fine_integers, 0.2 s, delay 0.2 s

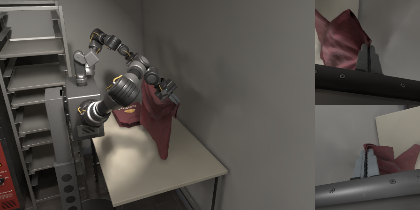R 500 -360 521, 66 -5 -75, -75 -3 -66, 3. L 496 236 515, 66 -6 -75, 75 -3 66, 3. Base. Camera -16 -1478 1079, 31 85 -43, 94 -34 1
50043,-35963,52063,-18356,18102,-7402,326,49569,23581,51488,18332,17383,6371,286,0,0,0

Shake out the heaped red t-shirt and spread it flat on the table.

51466,-35905,60477,-17307,17085,-8675,0,50338,24089,59877,17049,16503,7388,0,-5,0,5
